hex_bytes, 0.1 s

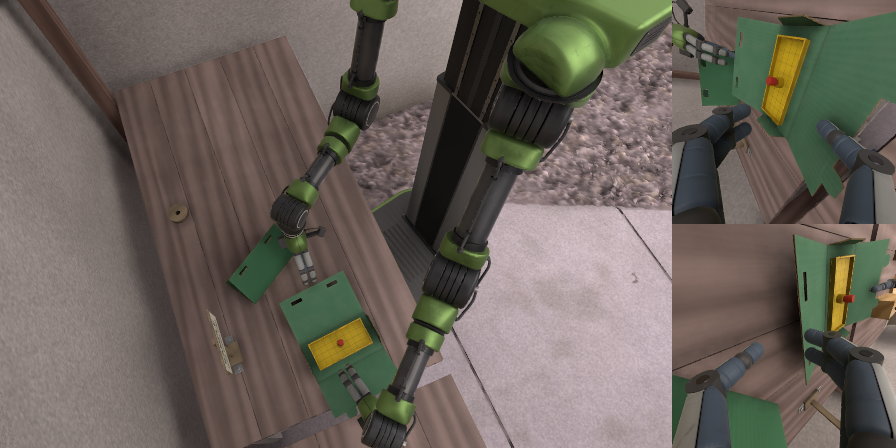R -127 1291 423, 20 76 -62, 30 -65 -70, 45, tips 0 -31 146, 12 30 147, -12 30 147. L 4 1266 131, -39 62 68, 44 78 -45, 72, tips 0 45 146, 12 -44 147, -12 -44 147. Base. Camera 2194, -3 91 41, 100 3 0

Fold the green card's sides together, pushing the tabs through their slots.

800800800800800800A598008008008008008008008008008008008008008008005D7800800800800800800800800800800800800
